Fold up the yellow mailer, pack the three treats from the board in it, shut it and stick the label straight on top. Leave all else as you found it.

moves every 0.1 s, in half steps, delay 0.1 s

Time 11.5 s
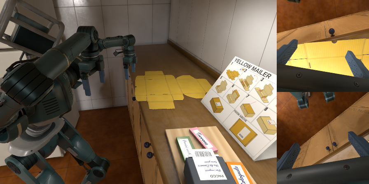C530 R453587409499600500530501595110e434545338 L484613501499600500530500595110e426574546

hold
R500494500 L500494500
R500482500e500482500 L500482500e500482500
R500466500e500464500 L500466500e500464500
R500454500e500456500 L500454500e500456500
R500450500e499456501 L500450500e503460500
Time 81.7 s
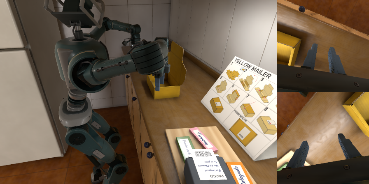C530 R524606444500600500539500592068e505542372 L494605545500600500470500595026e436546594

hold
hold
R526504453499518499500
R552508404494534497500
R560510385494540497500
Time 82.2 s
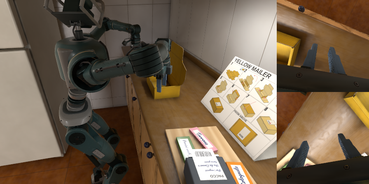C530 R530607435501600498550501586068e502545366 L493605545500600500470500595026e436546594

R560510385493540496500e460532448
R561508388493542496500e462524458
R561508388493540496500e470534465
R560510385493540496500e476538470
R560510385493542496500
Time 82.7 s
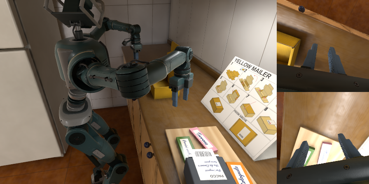C530 R545609407502600493576503565068e494553356 L493605545500600500470500595026e436547594

R560508385493542496500
R559510386493540496500
R560510385493542496500
R560508385493542496500
R561508388493540493500
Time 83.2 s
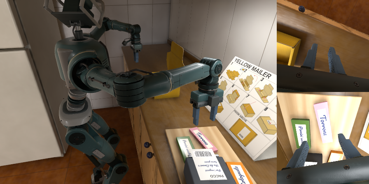C530 R561612376501599486595504530068e492558353 L493605545500600500470500595026e436546594

R561508388493540493500
R558508391493538496500
R554508398493536496500
R538504434496524496500
R517500475497510497500
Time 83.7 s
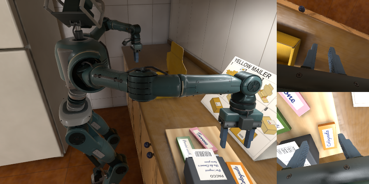C530 R577614347498598480600501493068e503558362 L494605545500600500470500595026e436546594

hold
hold
hold
hold
R504536490
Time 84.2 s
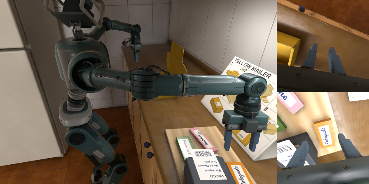C530 R577614346498598479600500493068e503558362 L493605545500600500470500595026e436546594

R506570478
R504580477
R502570483
R499556489
R500542492
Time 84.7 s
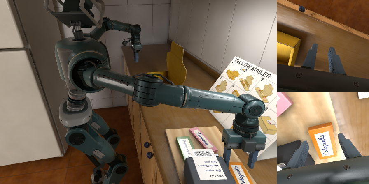C530 R578632342498598479600500493068e505566364 L493605545500600500470500595026e436546594

R501524496
R501508499
hold
R500500500500500500497
hold
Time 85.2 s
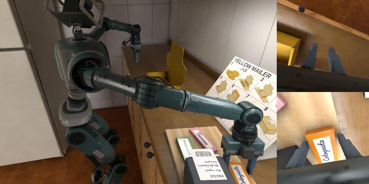C530 R578636341499598479600500493065e506567364 L493605545500600500470500595026e436546594

R500500500500500500497
hold
R499498499500500500497
hold
R500500500500500500497
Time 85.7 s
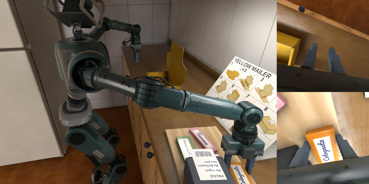C530 R578635341498598479600500493059e506567364 L493605545500600500470500595026e436546594

hold
R500500500500500500497
R500500500
hold
hold
R500464508500500500497
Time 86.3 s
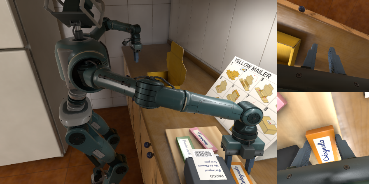C530 R578635341499598479600500493054e506567364 L493605545500600500470500595026e436546594

R499426516
R500408521
R496414529500498500500
R482434556500496500500e476468481
R465460587500494500500e466474472
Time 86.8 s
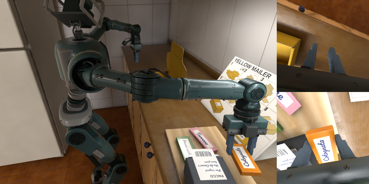C530 R577615349499598479600500494053e502559361 L494605545500600500470500595026e436546594

R455480604499492501500
R449494613500492503500
R450500616501492501500
R450500616501492501500
R450500616501492501500
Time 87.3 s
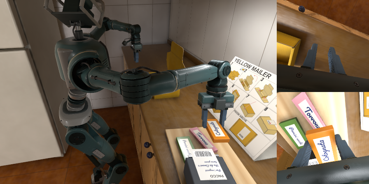C530 R563612379501598479600500502053e496557356 L493605545500600500470500595026e436546594

R448500617501492501500e512484514
R448500617501492501500e518476522
R447500619501492501500
R448500617501492501500
R451500614501492501500
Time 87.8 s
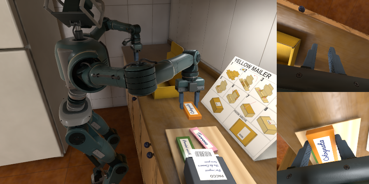C530 R550612407502598479600500509053e499553360 L493605545500600500470500595026e436546594

R454500617500492503500
R457502617499492501500e546470571
R465502617500494500500e545468581
R472500618
R481500617501498501500
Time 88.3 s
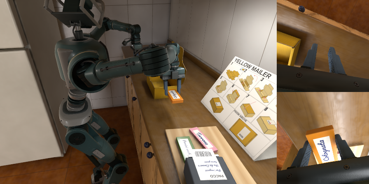C530 R538612442504598479599500515053e513545383 L493605545500600500470500595026e436546594

R488502615
R491502615
R491502615e521492608
R491502615
R491502615
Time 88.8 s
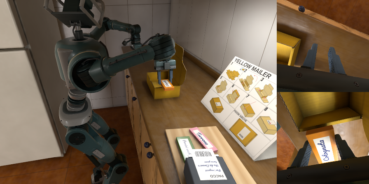C530 R534613473503598479599500516053e520543412 L493605545500600500470500595026e436546594

R491502615
R492502614
R493502615
R493502607
R495500565
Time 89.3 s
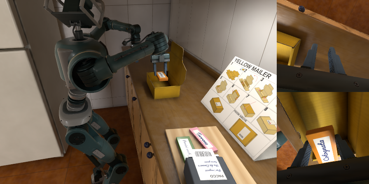C530 R531614505503598479599500516053e517548443 L493605545500600500470500595026e436546594

R500498521
hold
hold
hold
hold
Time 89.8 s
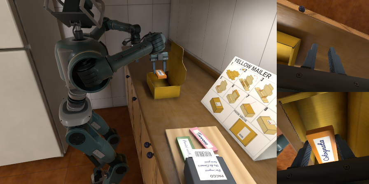C530 R531613507503598479599500516053e516549445 L493605545500600500470500595026e436546594

hold
R503500497
hold
hold
hold
R501530501
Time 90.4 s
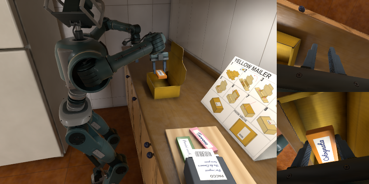C530 R531614507504598479599500516053e516549445 L493605545500600500470500595026e436546594

R503560503
R503572505
R503570505
R503564503e502530510
R501556501e500524508
